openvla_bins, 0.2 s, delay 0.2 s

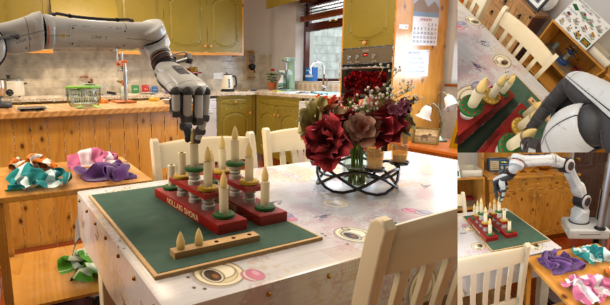R -92 -45 1109, 3 99 15, 69 9 -72, 1, tips 21 50 176, 22 83 179, 9 63 100, -14 58 88, -30 58 80. Camera 1136, -1 -98 -18

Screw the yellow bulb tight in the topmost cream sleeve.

128 128 128 128 128 128 16 122 128 128 133 128 128 128 128 128 128 128 128 128 128 128
